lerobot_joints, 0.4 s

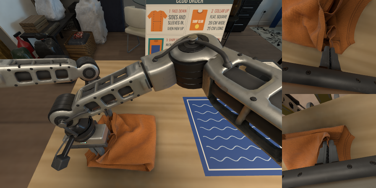R joints 85 -20 -110 83 -81 76 -78, 237 138 852, -16 -14 -98, 0 99 -14, 3. L joints 79 42 -100 104 90 -72 -119, 386 134 852, -15 -14 -98, 0 99 -14, 2. Torso joints 428. Base. Head 0 50. Camera 117 0 1296, 64 0 -77, 0 -100 0
{"right_j1.pos": 85.1, "right_j2.pos": -20.4, "right_j3.pos": -110.4, "right_j4.pos": 83.3, "right_j5.pos": -81.4, "right_j6.pos": 76.5, "right_j7.pos": -77.8, "right_grip.pos": 3, "left_j1.pos": 79.2, "left_j2.pos": 41.6, "left_j3.pos": -100.1, "left_j4.pos": 103.8, "left_j5.pos": 89.5, "left_j6.pos": -72.3, "left_j7.pos": -119.2, "left_grip.pos": 2, "t1.pos": 427.5, "forward.pos": 0.0, "left.pos": 0.0, "turn_left.pos": 0.0, "pan.pos": 0.1, "tilt.pos": 50.0}

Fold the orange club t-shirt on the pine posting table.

{"right_j1.pos": 85.1, "right_j2.pos": -20.4, "right_j3.pos": -110.6, "right_j4.pos": 83.3, "right_j5.pos": -81.4, "right_j6.pos": 76.4, "right_j7.pos": -77.8, "right_grip.pos": 0, "left_j1.pos": 79.0, "left_j2.pos": 41.9, "left_j3.pos": -100.1, "left_j4.pos": 103.7, "left_j5.pos": 89.5, "left_j6.pos": -72.1, "left_j7.pos": -119.6, "left_grip.pos": 0, "t1.pos": 427.5, "forward.pos": -0.2, "left.pos": 0.0, "turn_left.pos": 0.0, "pan.pos": 0.1, "tilt.pos": 50.2}
